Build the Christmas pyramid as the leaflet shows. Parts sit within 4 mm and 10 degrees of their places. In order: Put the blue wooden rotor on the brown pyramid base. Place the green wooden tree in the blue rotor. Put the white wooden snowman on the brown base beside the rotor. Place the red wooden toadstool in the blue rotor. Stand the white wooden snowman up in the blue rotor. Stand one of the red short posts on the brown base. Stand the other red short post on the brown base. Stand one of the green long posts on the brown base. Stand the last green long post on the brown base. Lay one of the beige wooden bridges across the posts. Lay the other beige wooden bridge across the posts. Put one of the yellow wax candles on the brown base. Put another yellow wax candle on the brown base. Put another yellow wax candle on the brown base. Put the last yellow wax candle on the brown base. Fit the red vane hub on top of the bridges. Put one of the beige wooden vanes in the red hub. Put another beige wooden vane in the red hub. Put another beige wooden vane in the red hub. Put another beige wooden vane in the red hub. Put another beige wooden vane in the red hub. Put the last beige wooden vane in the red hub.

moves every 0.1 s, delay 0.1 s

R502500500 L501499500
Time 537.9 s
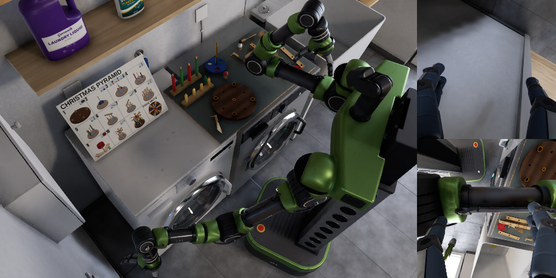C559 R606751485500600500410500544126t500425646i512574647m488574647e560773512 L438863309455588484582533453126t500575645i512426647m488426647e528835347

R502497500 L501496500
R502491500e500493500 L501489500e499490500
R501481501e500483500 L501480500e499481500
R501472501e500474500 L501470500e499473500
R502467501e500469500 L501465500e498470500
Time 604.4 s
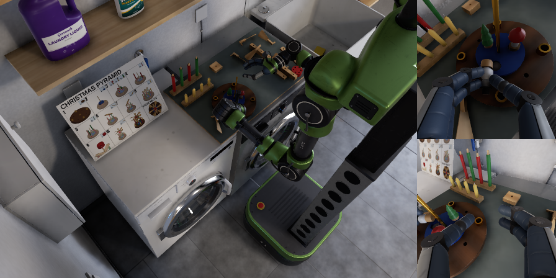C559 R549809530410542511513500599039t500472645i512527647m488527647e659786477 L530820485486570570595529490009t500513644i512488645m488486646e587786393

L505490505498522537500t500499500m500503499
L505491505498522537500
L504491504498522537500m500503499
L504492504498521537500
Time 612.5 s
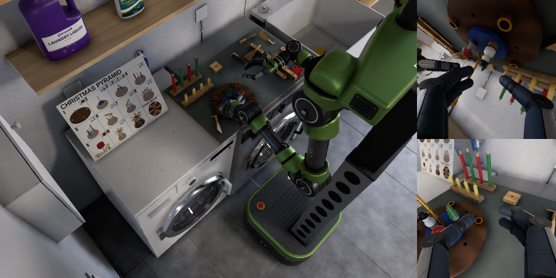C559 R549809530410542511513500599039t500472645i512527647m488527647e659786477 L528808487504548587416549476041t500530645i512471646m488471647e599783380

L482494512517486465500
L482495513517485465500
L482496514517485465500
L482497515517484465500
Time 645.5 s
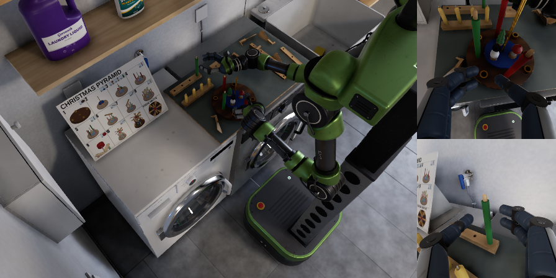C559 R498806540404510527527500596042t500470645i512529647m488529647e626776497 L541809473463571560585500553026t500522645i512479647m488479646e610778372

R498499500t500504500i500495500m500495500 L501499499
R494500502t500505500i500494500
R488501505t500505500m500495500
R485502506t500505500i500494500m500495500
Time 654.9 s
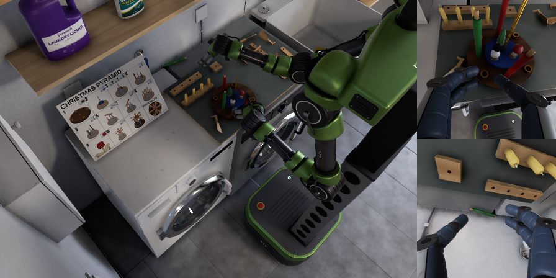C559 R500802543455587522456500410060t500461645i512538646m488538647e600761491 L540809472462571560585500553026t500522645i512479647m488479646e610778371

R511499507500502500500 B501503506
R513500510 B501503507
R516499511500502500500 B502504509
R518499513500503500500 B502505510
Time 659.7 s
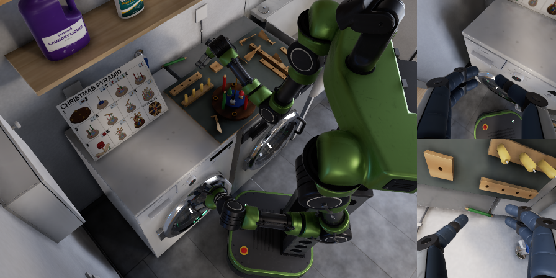C559 R497802540454586521457500409060t500461645i512538646m488538647e573784456 L492809366433571521530500595026t500522645i512479647m488479646e610778334

R530499522500505500500 B503507515
R528499521500504500500 B503507514
R526499520500504500500 B502506513
R524499518 B502505512
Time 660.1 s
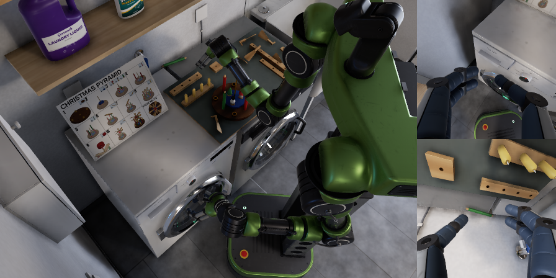C559 R497802540454586521457500410060t500461645i512538646m488538647e570784453 L492808358432571518526500596026t500522645i512479647m488479646e611778331

R521499516500503500500 B502505511
R520499515500503500500 B502505510
R517499513 B502504508
R515499511500503500500 B501503507
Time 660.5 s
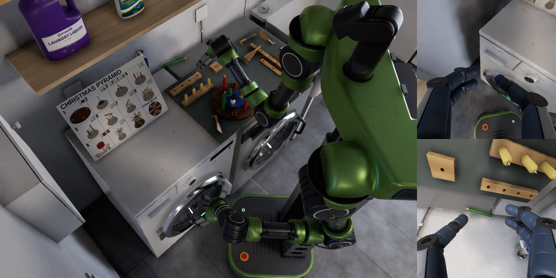C559 R498802540454586521457499410060t500461645i512538646m488538647e568784451 L492808353431571516523500597026t500522645i512479647m488479646e612778330

R513499510 B501503506
R511500508 B501503505
R509499506 B501502504
R506499504501501500500
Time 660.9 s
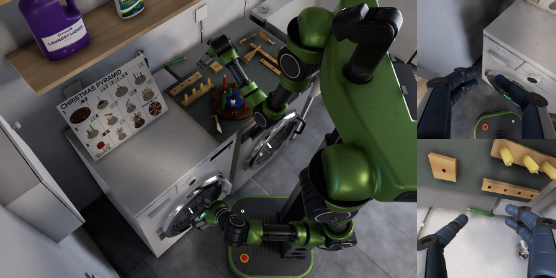C559 R498802541454586521457499410060t500461645i512538646m488538647e566784450 L492808350431571515522500598026t500522645i512479647m488479646e612778329

hold
hold
R502500500
hold
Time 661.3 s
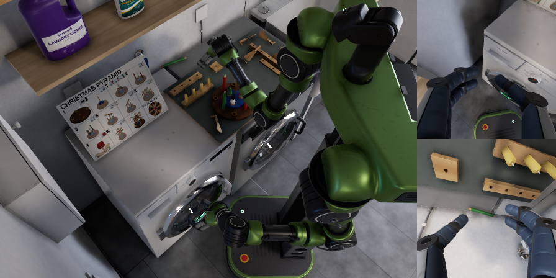C559 R499802542455586522456500410060t500461645i512538646m488538647e566784450 L492808350431571515521500598026t500522645i512479647m488479646e613778329

hold
R501499499
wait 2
R494501504499500499500t500497500i500502500m500503500
R486503510499500497500
R474506519498500495500t500498500i500502500m500502500
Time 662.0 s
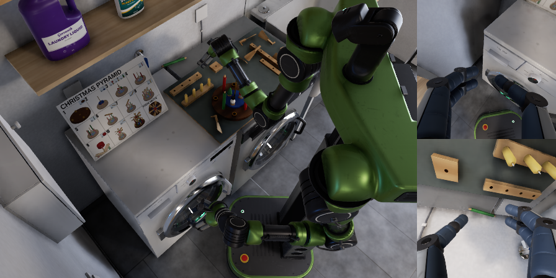C559 R499802542455586522456500410061t500461645i512538646m488538647e566784450 L492808350431571515521500598026t500522645i512479647m488479646e613778329

R464509527497500493500
R456512533496500492500
R452514536495500491500
R453516535495501491500
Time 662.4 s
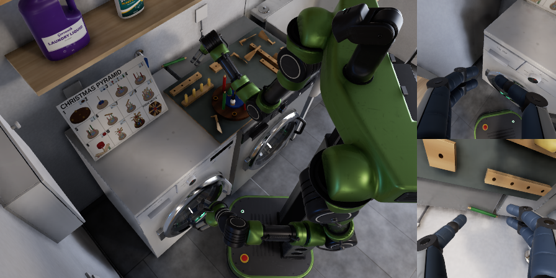C559 R488806550461590519456500410064t500459645i512540646m488540647e553779463 L492808350431571515521500598026t500522645i512479647m488479646e613778329

R457518533496501491500
R464519527
R471520522499500497500
R476522518
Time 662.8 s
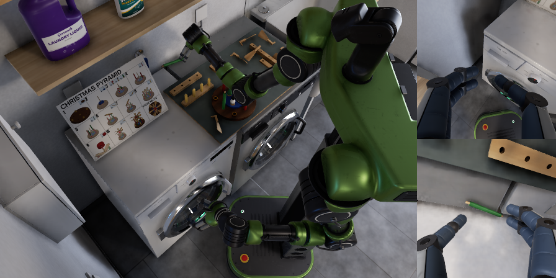C559 R475811559469594515456500410064t500459645i512540646m488540647e543773472 L492809350431571515521500598026t500522645i512479647m488479646e613778329

R479523516
R482525515501500502500
R484526513
R487524511501500502500
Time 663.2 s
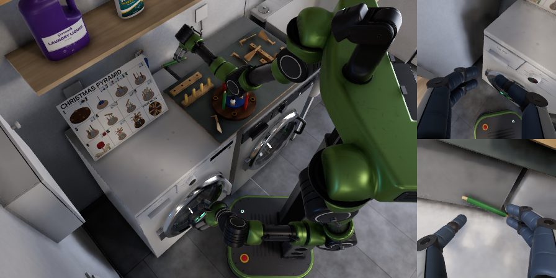C559 R468818565470594515456500410064t500459645i512540646m488540647e537767478 L492808350431571515521500598026t500522645i512479647m488479646e613778329

R489520509501500502500
R493513505
hold
hold
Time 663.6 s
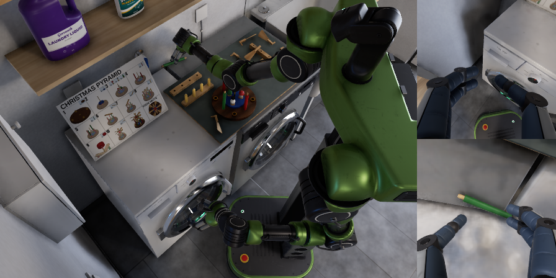C559 R464826568468594515456500410064t500459645i512540646m488540647e533763481 L492809350431571515521500598026t500522645i512479647m488479646e613778329

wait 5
R501498498
hold
hold
hold
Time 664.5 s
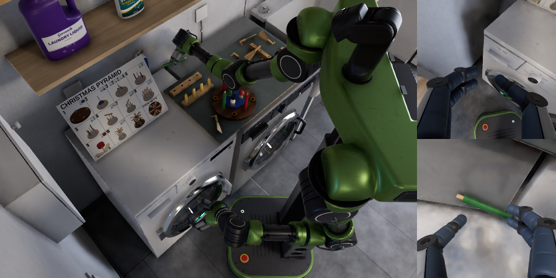C559 R464826568468593516456500410064t500459645i512540646m488540647e533763481 L492809350431571515521500598026t500522645i512479647m488479646e613778329

R499503502
R498507503
R497511504
R498512503
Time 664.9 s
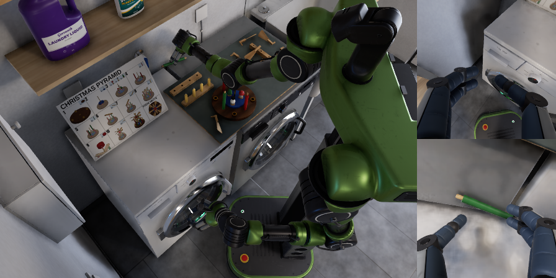C559 R463827569468593516456500410064t500459645i512540646m488540647e533762482 L492808350431571515521500598026t500522645i512479647m488479646e613778329

R499512501
R500511500
R501511499
R501511499
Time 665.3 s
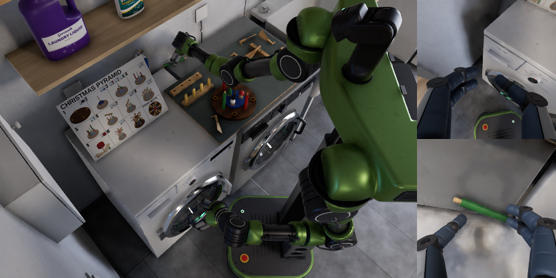C559 R462832569468593516456500410064t500459645i512540646m488540647e531760484 L492809350431571515521500598026t500522645i512479647m488479646e613778329

hold
hold
hold
hold
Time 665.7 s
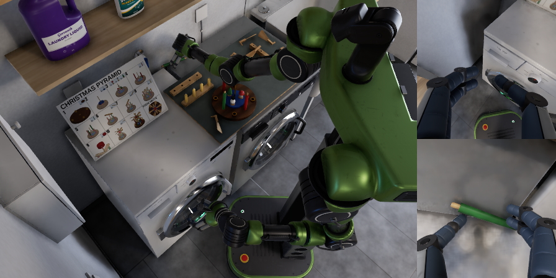C559 R462834569468593516456500410064t500459645i512540646m488540647e530759485 L492809350431571515521500598026t500522645i512479647m488479646e613778329

hold
R503498499500499500500t500508500i500492500m500492500
R504497499500497499500t500512500i500488500m500488500
R506497499500495498500t500512500i500488500m500488500
R506498499499492497500i500493500m500493500
R507499498498490496500t500504499m500497499
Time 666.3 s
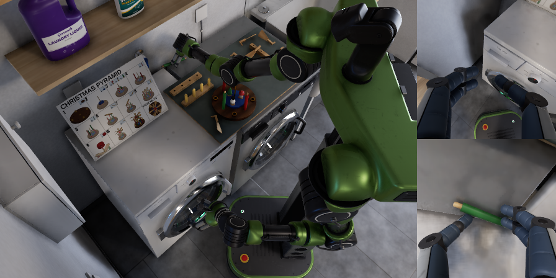C559 R464834569469594514460500409041t500470646i512529647m488529647e531760484 L492809350431571515521500598026t500522645i512479647m488479646e613778329

R508499497498488495500t500503500i500497500m500497500
R508499497498486494500t500503500m500497500
R508499496498484493500t500507499i500495499m500494499
R508499497498482492500t500512497i500491498m500490498
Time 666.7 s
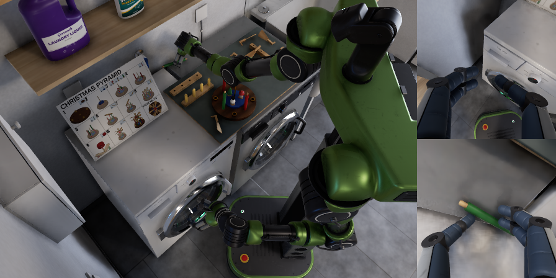C559 R466834569473596508473500404034t500474645i512526646m488525646e532760485 L492809350431571515521500598026t500522645i512479647m488479646e613778329

R508499497498481492500t500513496i500490497m500489497
R508499497499481492500t500497501i500501501m500501501
R508499496499481492500i500504502
R507499495500481492500t500490503m500506502
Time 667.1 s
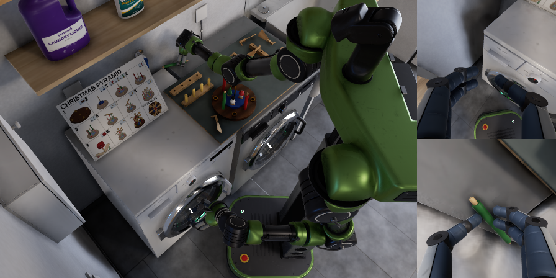C559 R468834568480598502490500401021t500481644i512520645m488519645e533760486 L492809350431571515521500598026t500522645i512479647m488479646e613778329

R507499493500481492500t500496502
R507499493500482492500t500499500
R506499493500484493500
R506499493501486494500
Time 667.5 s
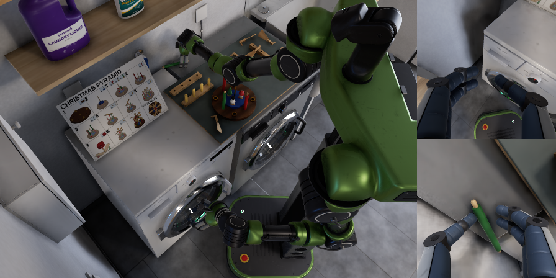C559 R470834566488599499510500400031t500475646i512523647m488523647e534760486 L492809350431571515521500598026t500522645i512479647m488479646e613778329

R505499493501488495500
R504499493501491496500
R504499494501494497500
R503499495
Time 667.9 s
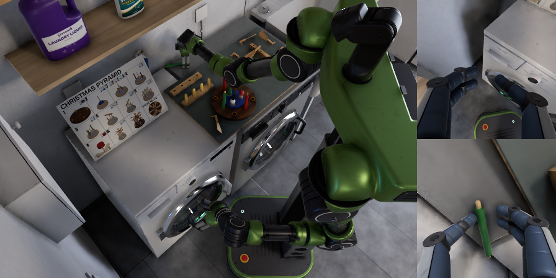C559 R471834564494600499522500403031t500475645i512523647m488523647e535762484 L492808350431571515521500598026t500522645i512479647m488479646e613778329

R503499495
hold
hold
hold
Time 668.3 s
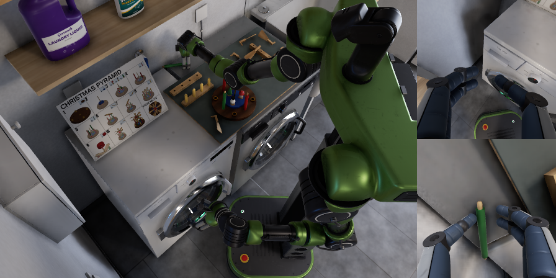C559 R472835563495600499524500403031t500475645i512523647m488523647e535763483 L492809350431571515521500598026t500522645i512479647m488479646e613778329

hold
R500499500500501498500t500504500i500495500m500495500
R498500501501501497500
R497500502501502496500t500504500i500495500m500495500
R496501502501502496500t500504500i500494500m500495500
Rt500504500i500495500m500495500
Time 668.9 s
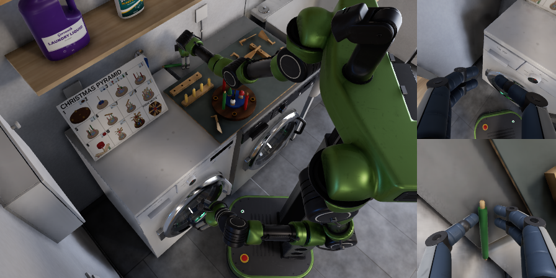C559 R471835564497600500523500403023t500479645i512519647m488519647e534762484 L492808350431571515521500598026t500522645i512479647m488479646e613778329

R498499501t500504500i500494500m500495500
Rt500504500i500494500m500495500
R500499500t500504500i500495500m500495500
Rt500502501i500497500m500495500
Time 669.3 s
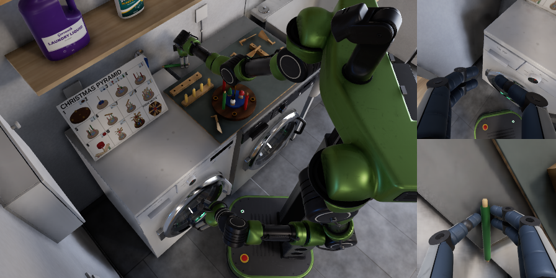C559 R470835565500600500521500402013t500483645i512513647m488513647e531759485 L492809350431571515521500598026t500522645i512479647m488479646e613778329

Rt500501500i500498499m500499500
Rt500506497i500494497m500495497
Rt500513494i500489495m500491495
Rt500517492i500486494m500487494
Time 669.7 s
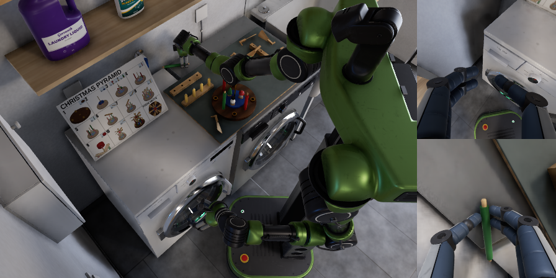C559 R470835565500600500521500402011t500484646i512512647m488512647e531759486 L492809350431571515521500598026t500522645i512479647m488479646e613778329

Ri500487495m500488495
R501497498
R503492496
R506486493t500514494
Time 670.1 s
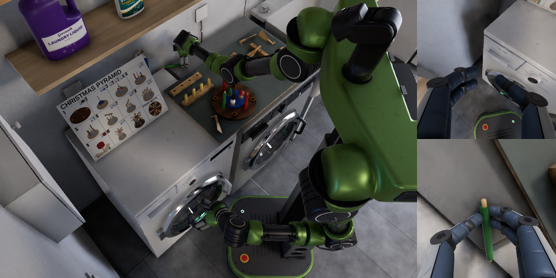C559 R470835565500600500521500402008t500486644i512511646m488511646e531759486 L492808350431571515521500598026t500522645i512479647m488479646e613778329

R508479491
R511474489499501501500
R513466487496506505500
R516461484491511510500
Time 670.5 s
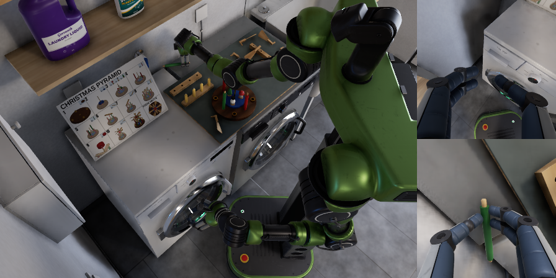C559 R472830563500600500521500402008t500486644i512511646m488511646e534763482 L492809350431571515521500598026t500522645i512479647m488479646e613778329

R518457482485517516500
R518456481481521519500
R517458482479524521500
R517461483477525520500
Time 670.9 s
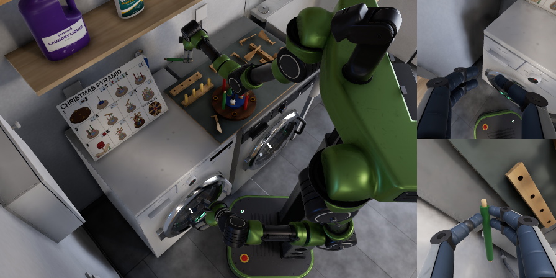C559 R477817557483598487504488401008t500486644i512511646m488511646e542769480 L492808350431571515521500598026t500522645i512479647m488479646e613778329

R516465485476526520500
R515468486475526519500
R515471488475527518500
R514473490475527517500
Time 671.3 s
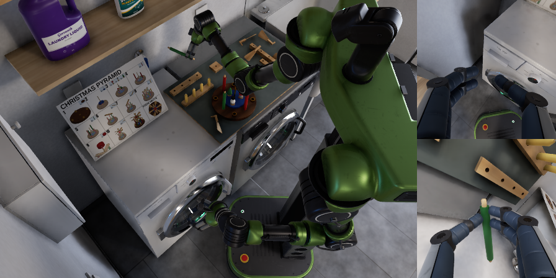C559 R481808553461588474485466407008t500486644i512511646m488511646e547770481 L492808350431571515521500598026t500522645i512479647m488479646e613778329

R514476491475527516500
R514478491475527516500
R513480492475528515500
R513481493475528514500
